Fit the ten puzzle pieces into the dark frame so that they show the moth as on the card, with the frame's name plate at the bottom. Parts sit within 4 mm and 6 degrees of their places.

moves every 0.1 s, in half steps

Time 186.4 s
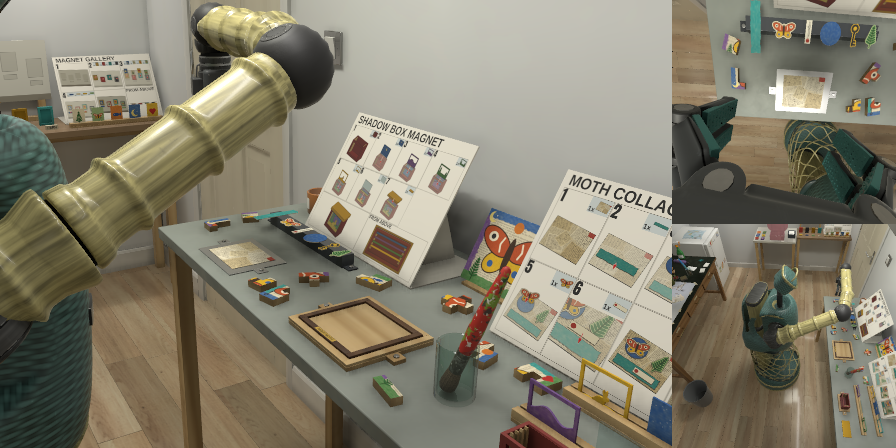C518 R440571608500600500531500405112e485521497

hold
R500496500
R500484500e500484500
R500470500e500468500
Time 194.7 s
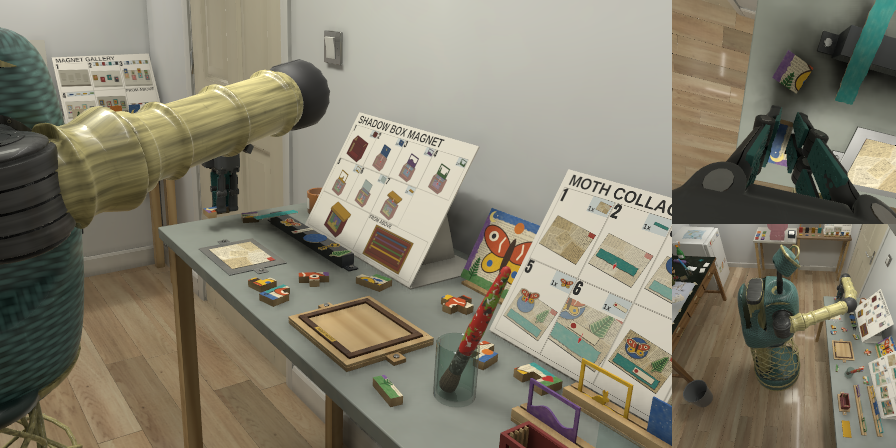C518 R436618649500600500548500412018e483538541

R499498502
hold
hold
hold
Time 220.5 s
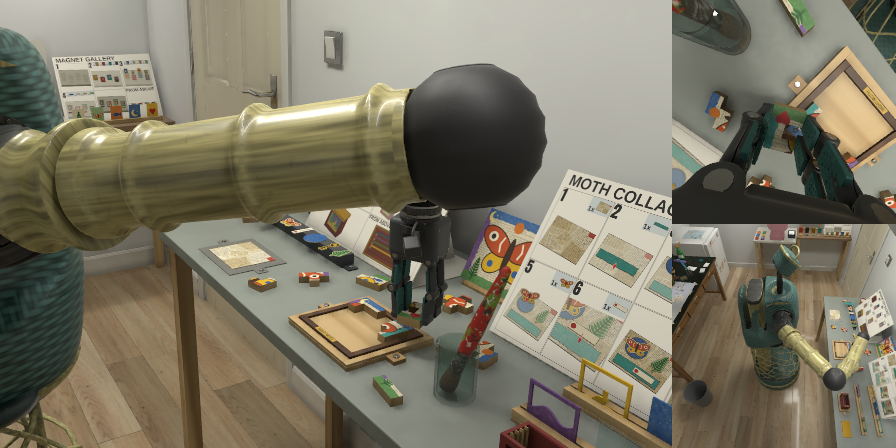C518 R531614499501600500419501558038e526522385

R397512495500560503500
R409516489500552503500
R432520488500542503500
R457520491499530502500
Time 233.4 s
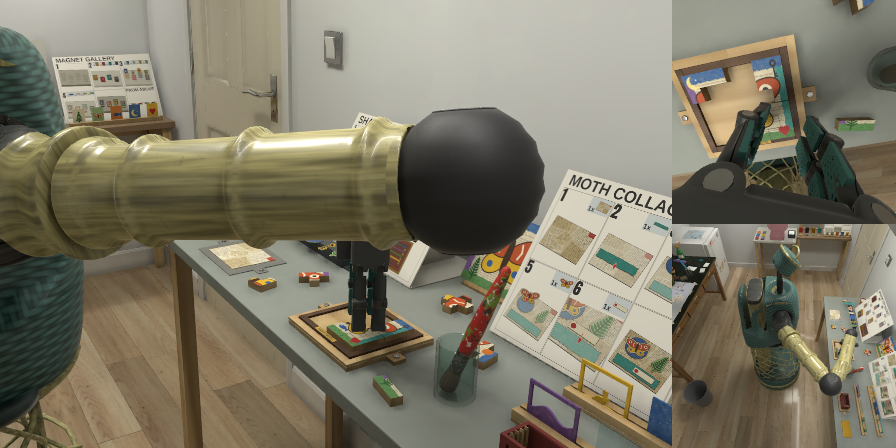C518 R514615494500600500500500400045e525529379

R511496451500566500500
R511496451500568500500
R509500450497568500500e472524443
R509502450497566500500
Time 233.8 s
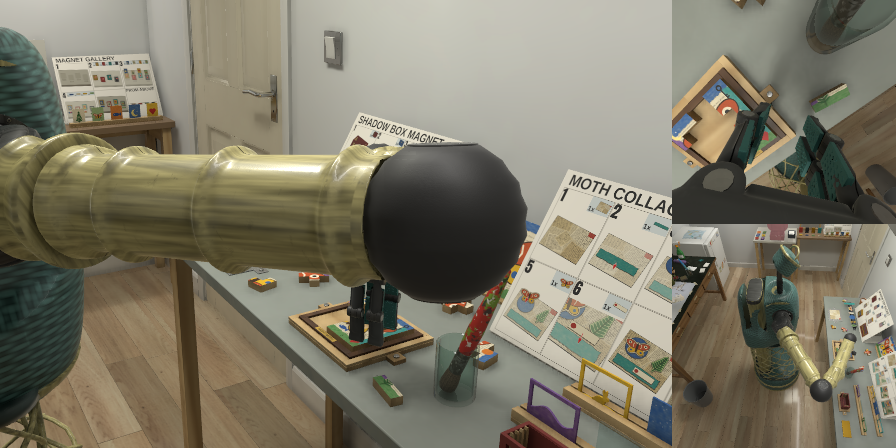C518 R516614483500600500452500412045e519533367

R512504449500566500500
R511506451500566500500
R508510454500562500500
R507512463498554499500
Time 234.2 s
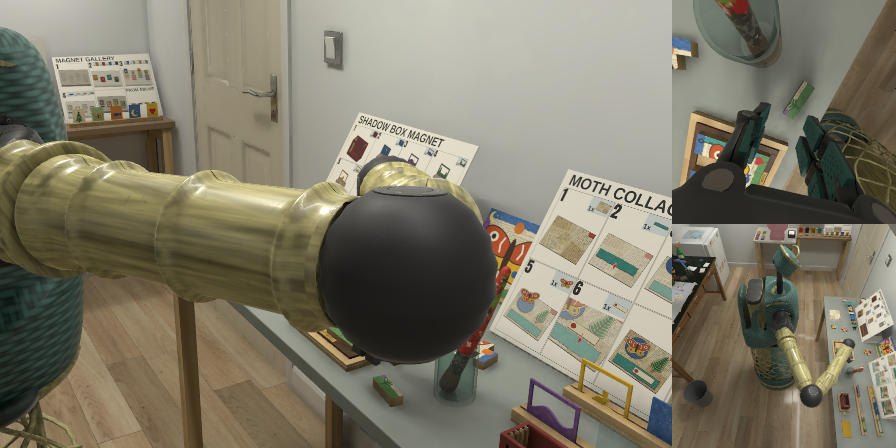C518 R518616474500600501420500440045e512538355

R504512474498542499500
R502512484499530502500
R500508493499516502500
hold
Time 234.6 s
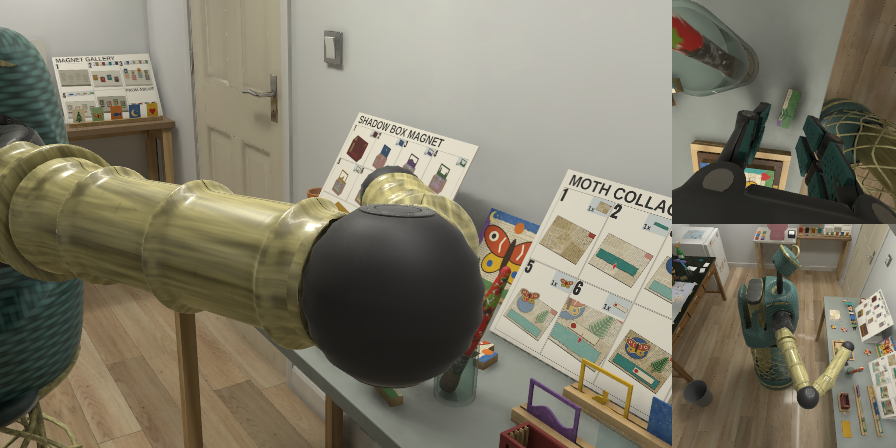C518 R519618469500600500408500461045e509540352

R499500502
hold
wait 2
R498516499500500500486
R498532496
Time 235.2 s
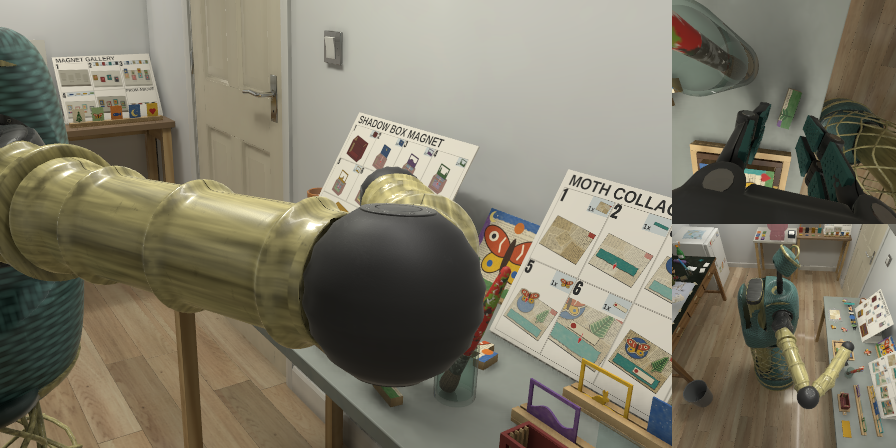C518 R519620469500600500408500461043e509540352

R500536497
R498528499
R497518500
R499510502
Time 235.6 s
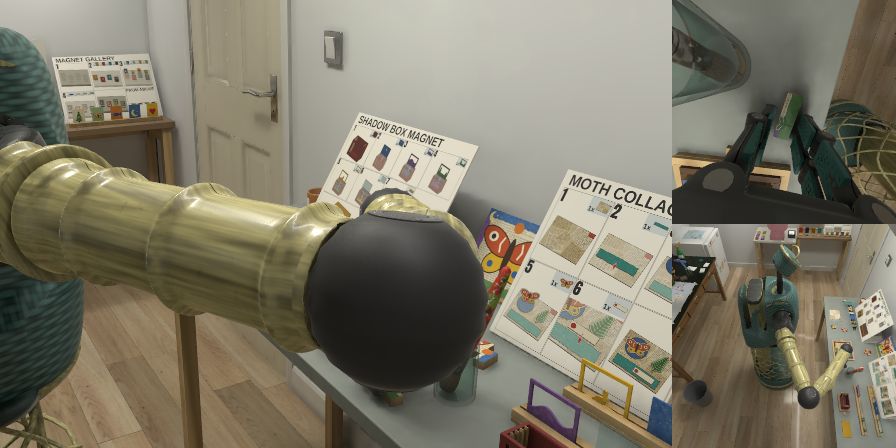C518 R519626469499600500408499461031e510541352

hold
hold
R500498500500500500481
hold
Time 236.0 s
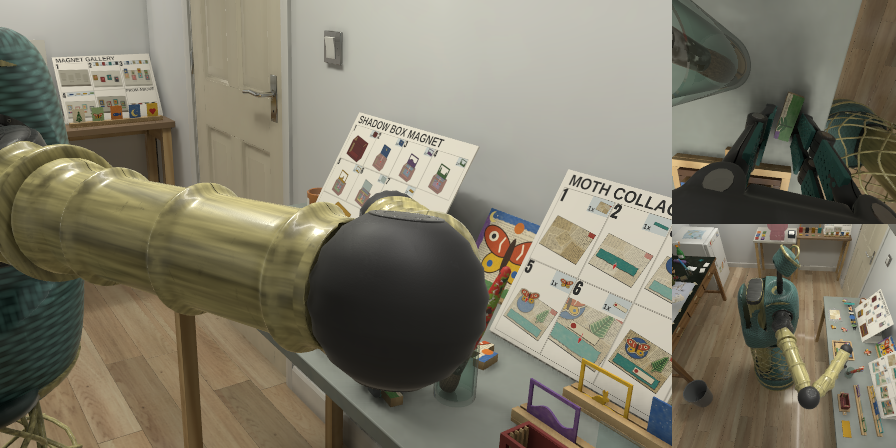C518 R519626469499600500408500461025e510542352

hold
R499500502
R499498502
R499488502500500500493
R499476502
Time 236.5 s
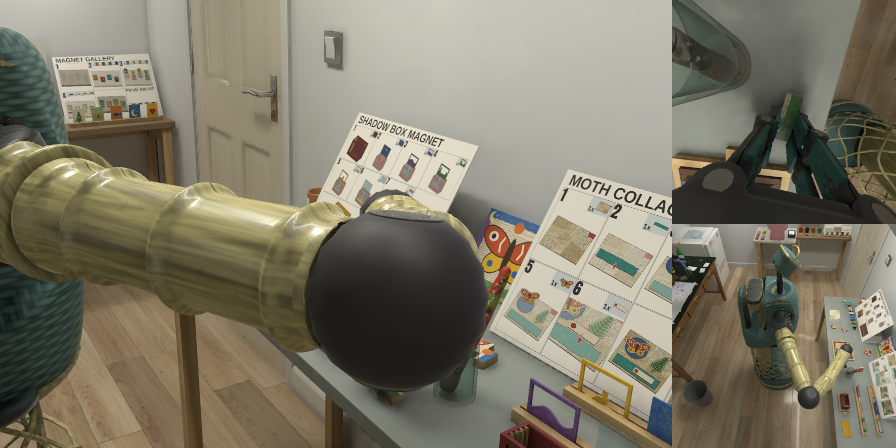C518 R519626469499600500408499461018e510541352

R498462499
R498456499
R499470502
hold
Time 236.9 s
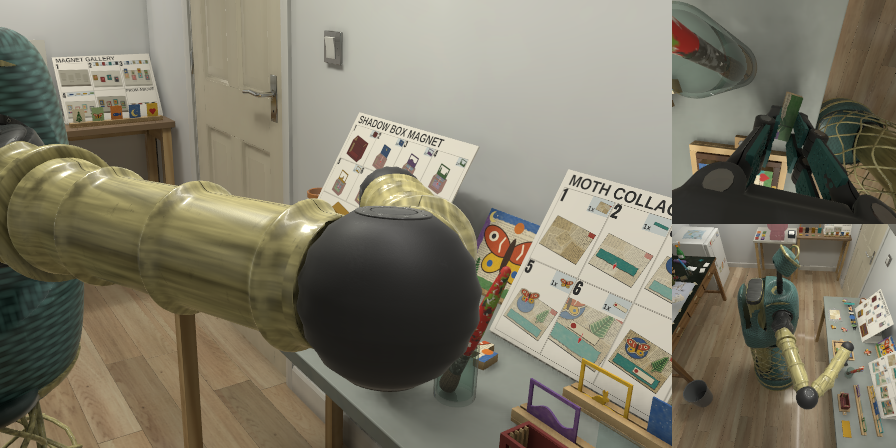C518 R519618469500600500408500461018e509540351

R499500502
hold
hold
hold
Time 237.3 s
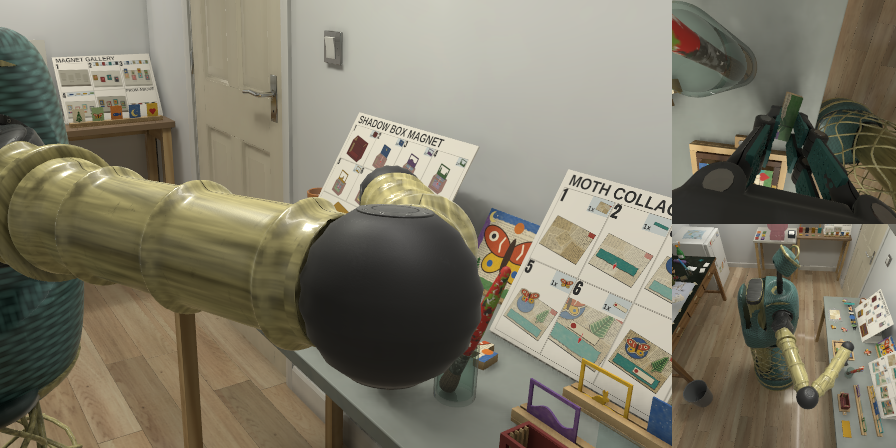C518 R519618469499600500408500461018e509540351

R493488517498498499500
R483476534498496499500
R470474559500494500500e539474555
R460480580500494500500e552470575
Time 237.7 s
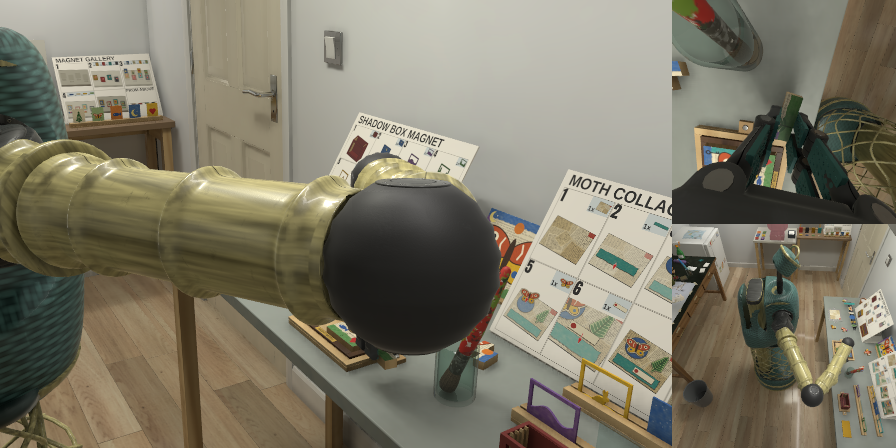C518 R515614476500600500409500458018e514536358

R452488594500494500500
R448494603502492501500
R446500606502492501500
R447506605502492501500
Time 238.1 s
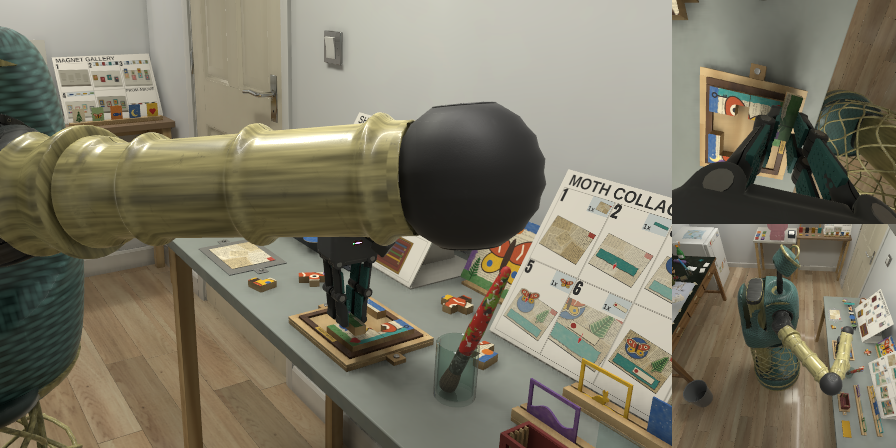C518 R504613497500600499411500454018e527527383

R451512595502492501500e541482621
R458518583503494500500e531492608
R470524559503496500500e521502577
R482526536502496501500
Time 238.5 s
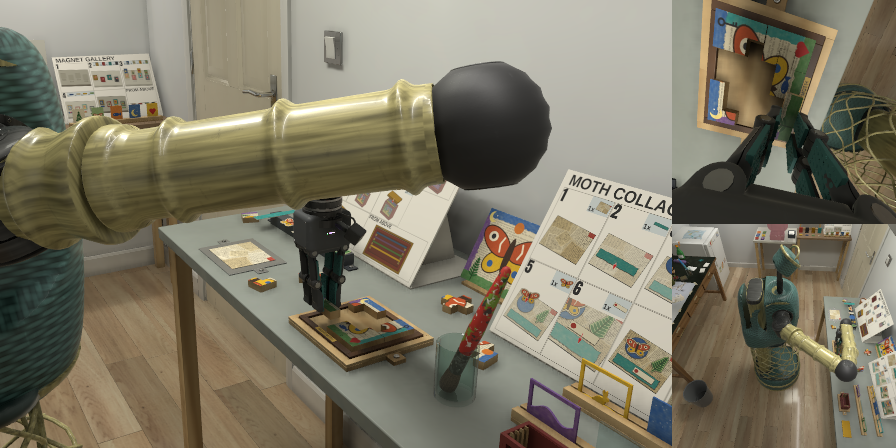C518 R495617515500600499414500450018e534524407

R491518516
hold
hold
hold
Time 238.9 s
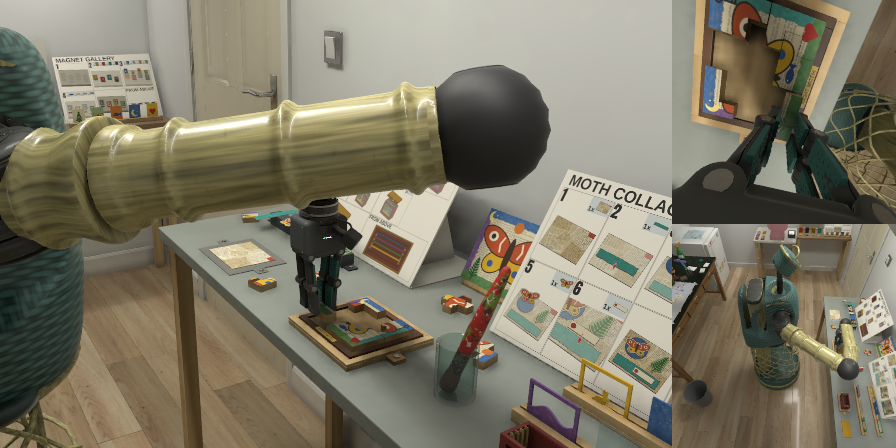C518 R494619517500600500414500449018e534525410

hold
R502502501
R502506501
R500508500
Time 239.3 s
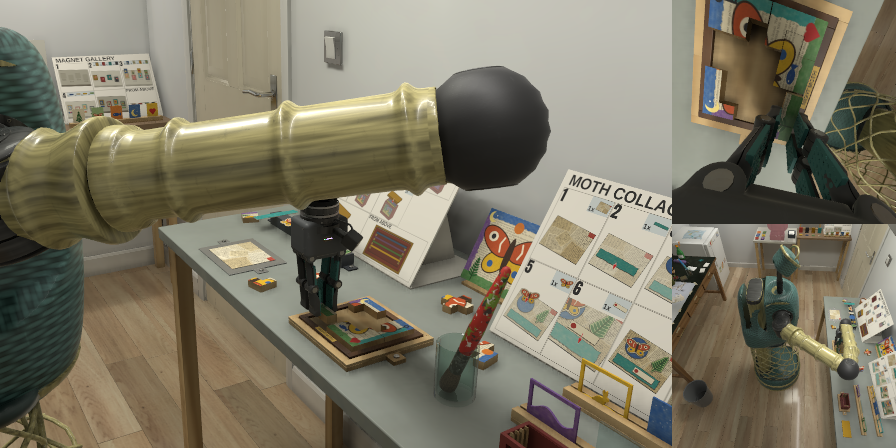C518 R495620517500600500414500449018e535525410

R498510499
R498510499
R500512500
R500512500
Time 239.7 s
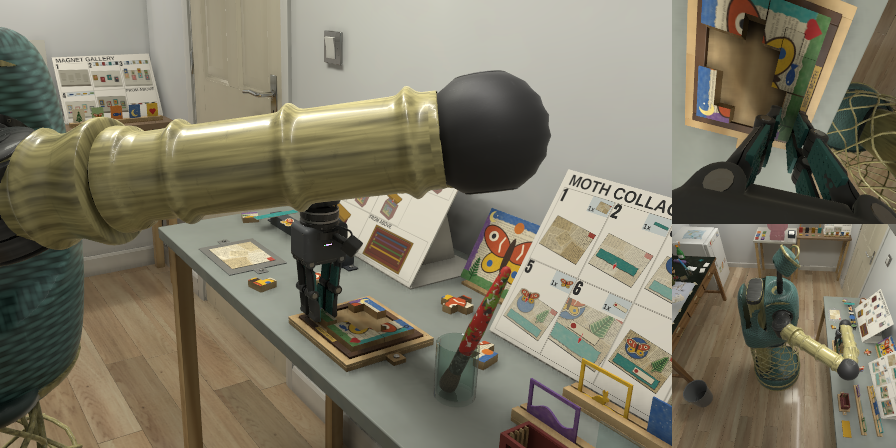C518 R495622517500600500414500449018e535527410

R497508500
R494504501
hold
R496502502
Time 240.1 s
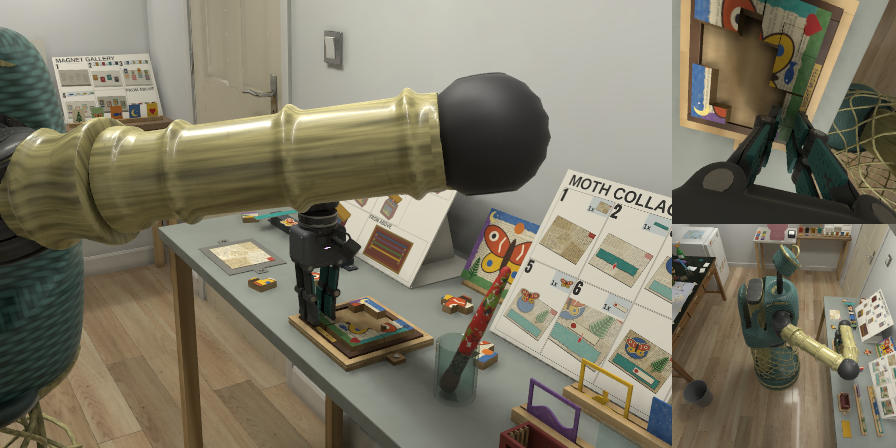C518 R494623517500600500414500449018e535527411

R499502502
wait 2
R500502500500500500510
R500502500500500500506
hold
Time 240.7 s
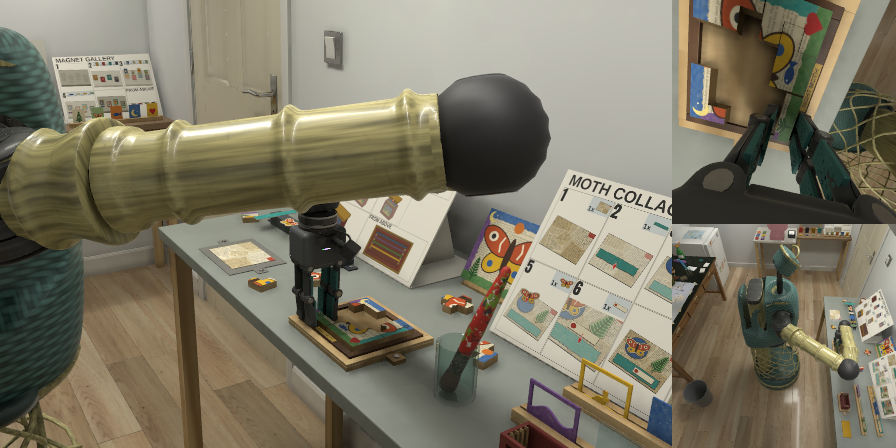C518 R494624517500600500414500449028e535527411

hold
R499490502
R499476502
R496464512500498500527
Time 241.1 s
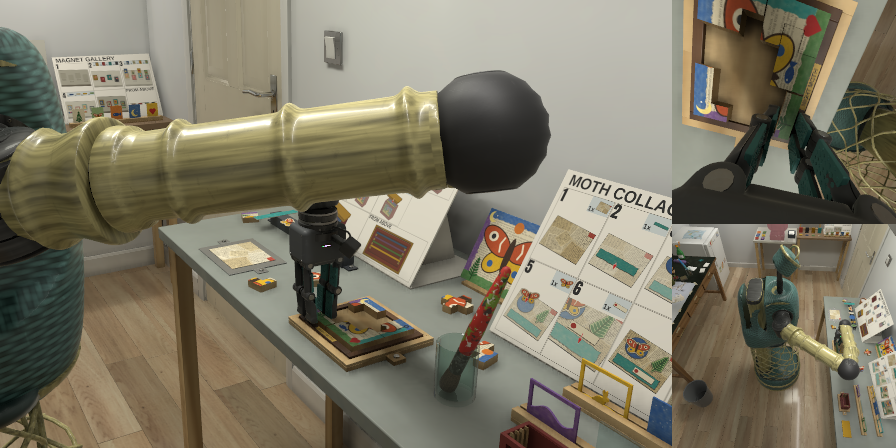C518 R494621517500600500414500449024e535526411

R489456532500490500500
R482456559498482499500e506474561
R474462587498476499500e507474596
R470470607500474500500e505478617
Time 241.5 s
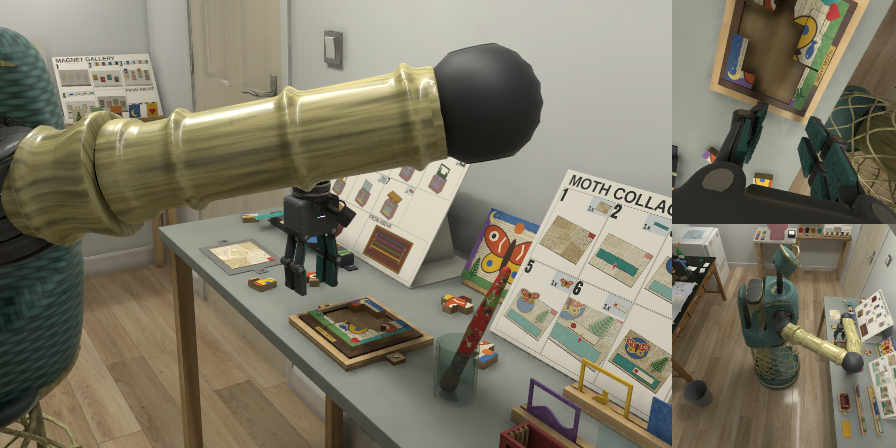C518 R490612529500600500421500439051e535520423

R467476614500474500500e501484622
R466482613500472500500
R466488616502472501500
R466490616503472500500
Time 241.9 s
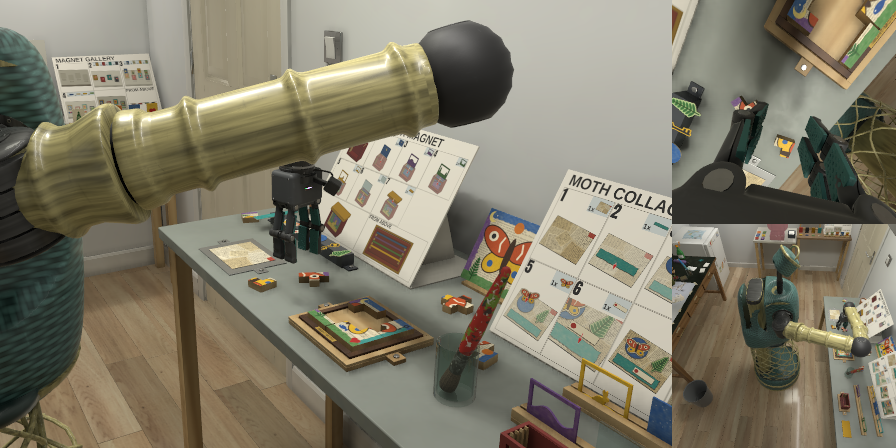C518 R483608553500600499435499424051e534517450

R466492616503472500500
R466494616503472500500e476508613
R466496619502472501500e472514611
R468500617500474500500e468520610
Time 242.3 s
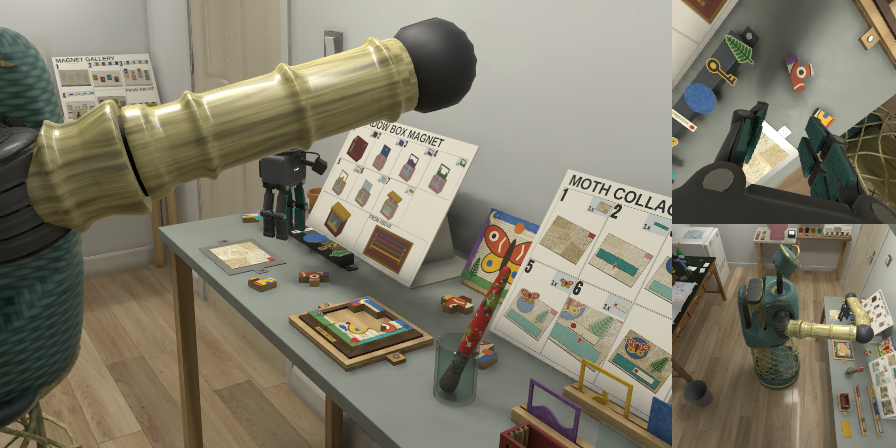C518 R476607578500600499452499412051e528518475

R466500619503474500500
R468502617503472500500
R467502614503472500500
R468504617503472500500
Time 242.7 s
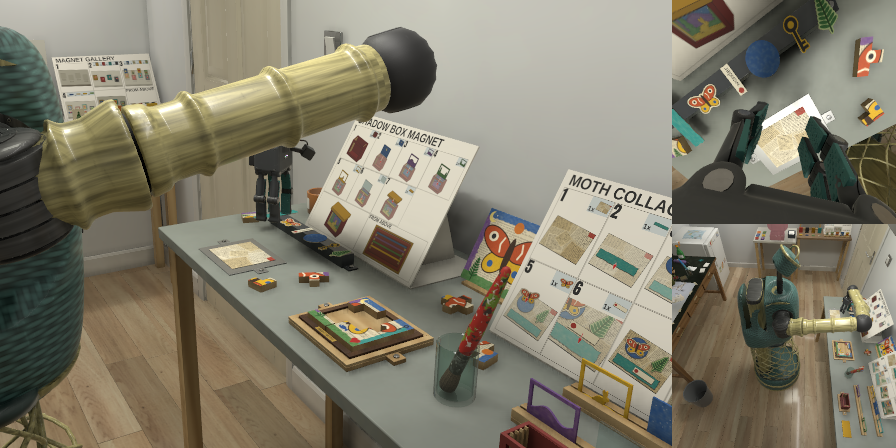C518 R468607603499600499471499404051e519523499

R468508617501472498500
R466510619501472498500
R466510619504472498500
R469514615504472498500
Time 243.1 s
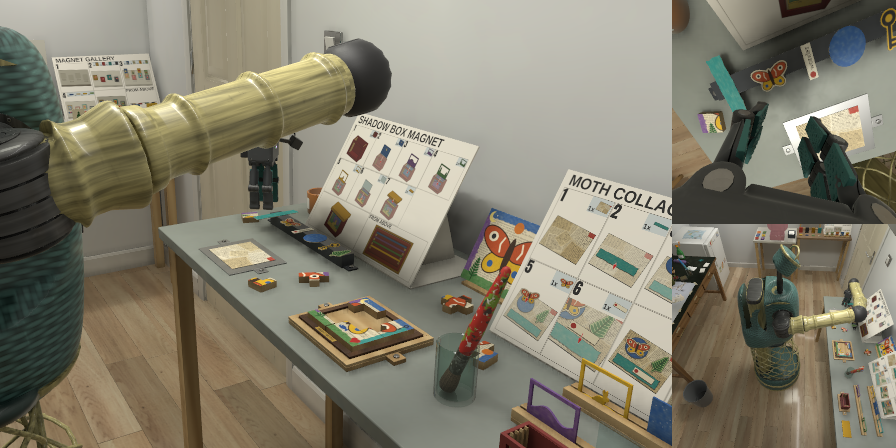C518 R461608629500600499492499400051e505528520

R469520615503472500500
R471524609503474500500
R474530597504476498500
R481532578504480498500
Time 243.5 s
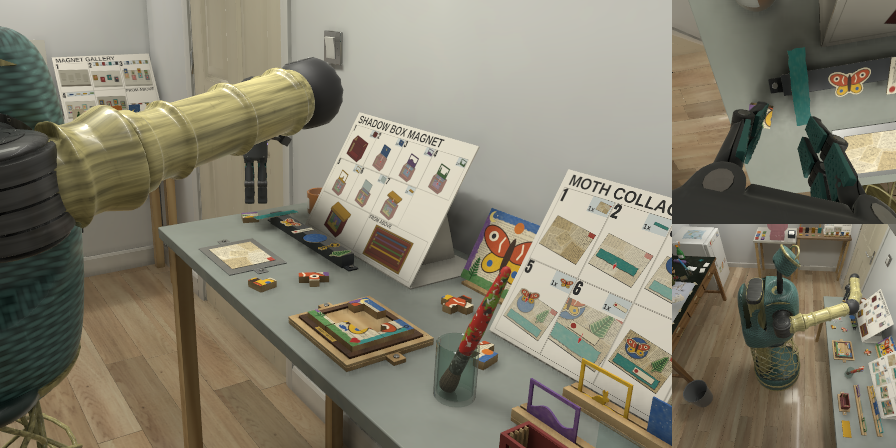C518 R454613652499600499512499401051e487537538

R488536551504486498500
R496528526501492498500
R501514508501496498500
hold
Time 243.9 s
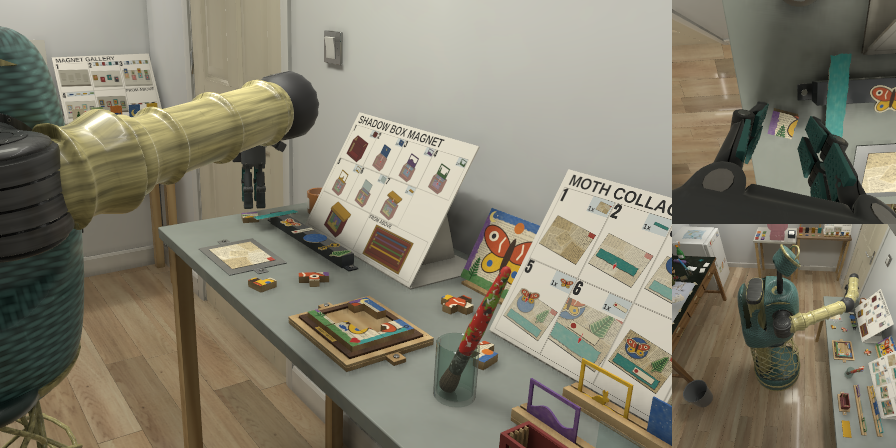C518 R452618659500600499519499402051e479543544

hold
hold
hold
R500516500500496500495
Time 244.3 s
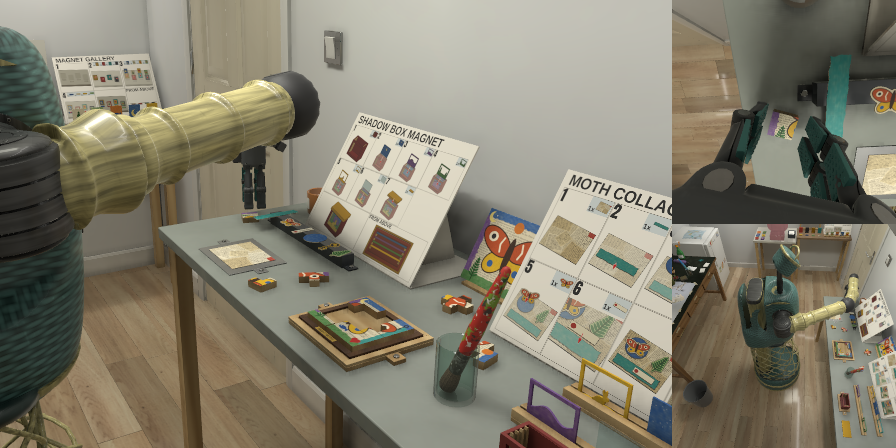C518 R452619659500600500519500402051e479543544

R498530499500494500500
R498534499
R500528500
R500518500
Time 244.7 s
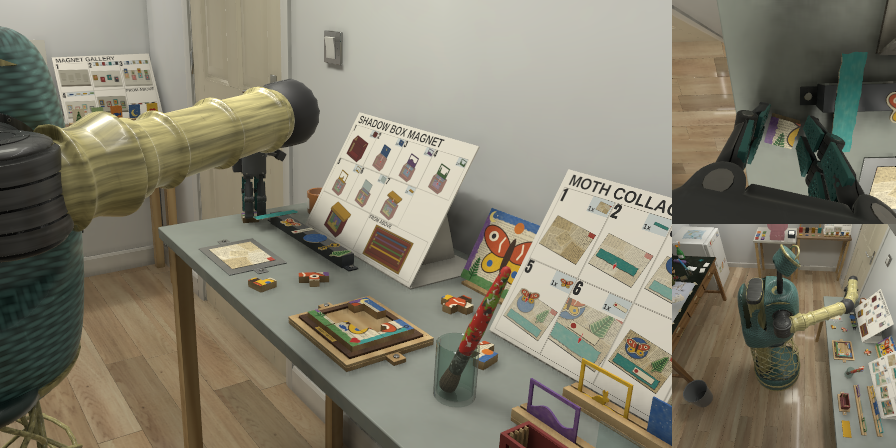C518 R452624659500600500522500402047e479546544

R498510499
hold
R500502500
R500500500500498500487
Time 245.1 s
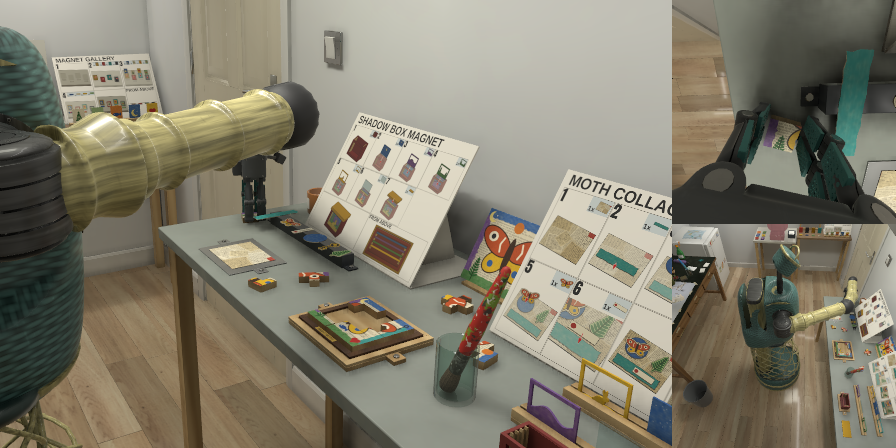C518 R452626659500600500522500402047e479547544

hold
hold
hold
R500498500
R500488500500500500494
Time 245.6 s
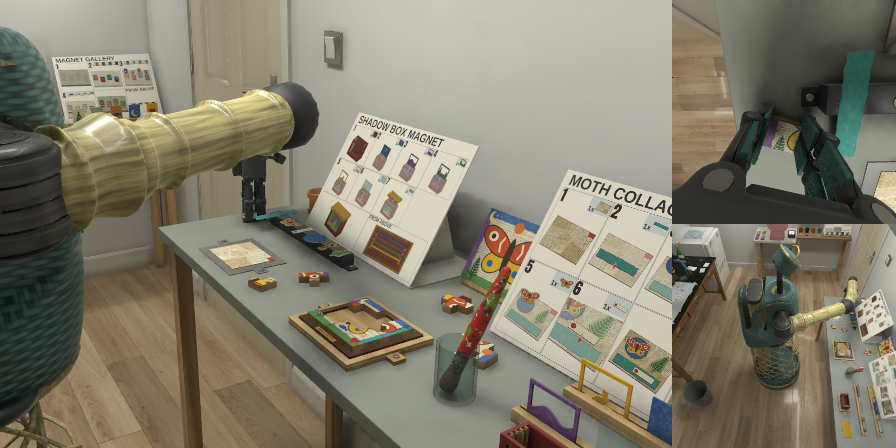C518 R452626659500600500523500403038e479547544

R500476500
R500462500
R500456500
R500468500
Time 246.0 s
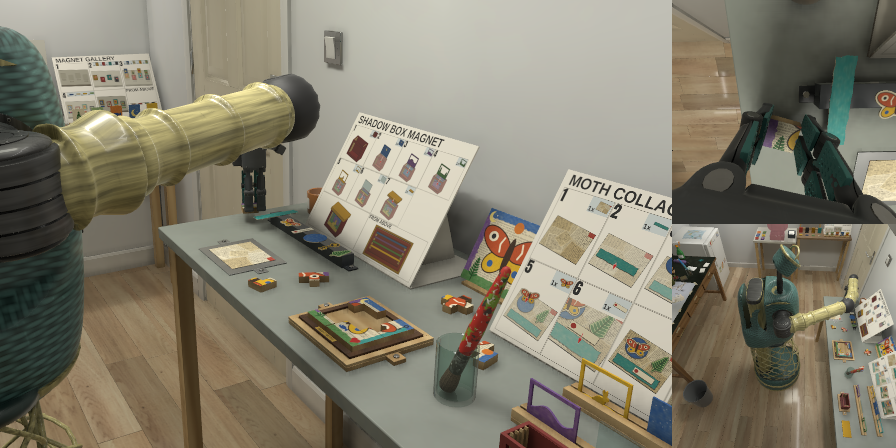C518 R452619659500600500523500403038e479543544

hold
hold
hold
R503482485
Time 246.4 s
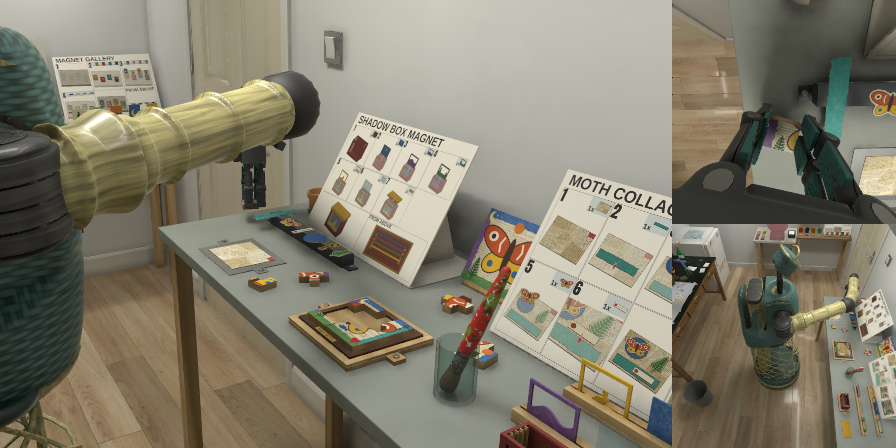C518 R452618659500600500523500403038e479542544

R511466468500498500500
R524460439500496500500
R532464415500494500500
R539470398499494502500
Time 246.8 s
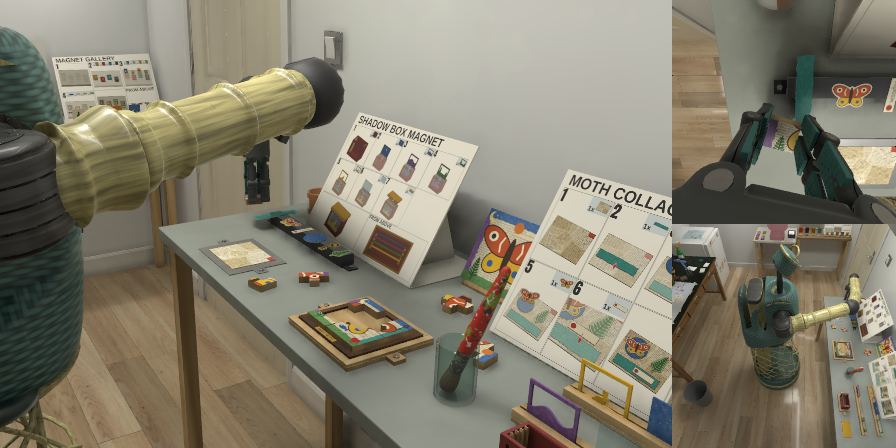C518 R456611647501600501525500403038e492535534

R542476387499492502500
R544482384499492502500
R542484383496492502500
R542488383496492502500
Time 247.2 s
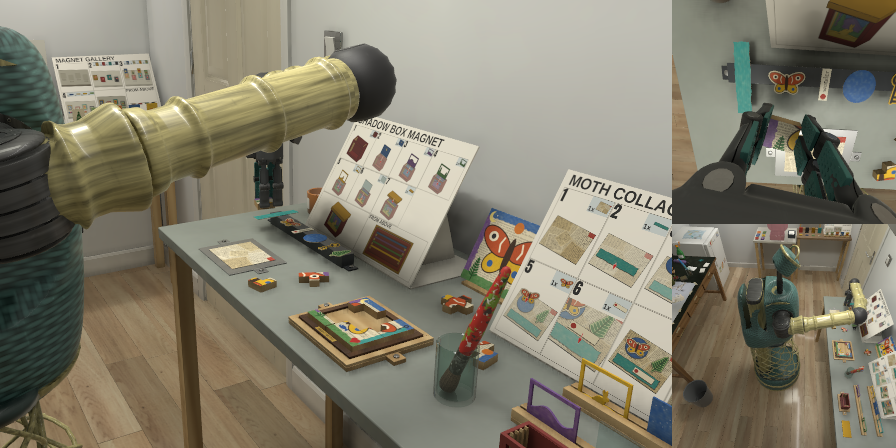C518 R465607623501600501531501405038e510529513

R544492381497494500500
R544494381497494500500
R544496381497492500500
R542498383499492502500
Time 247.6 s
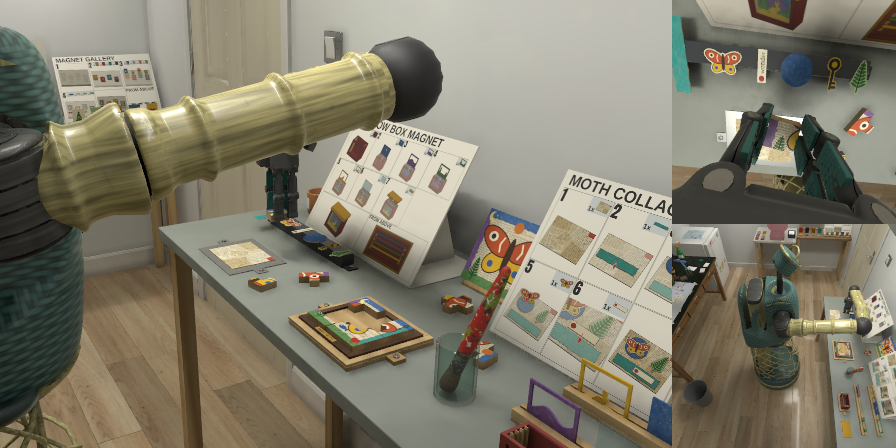C518 R475605598501600501536501407038e524525491

R544500384499492502500e546502388
R545502382497492500500
R544504381497494500500
R542506383497494500500
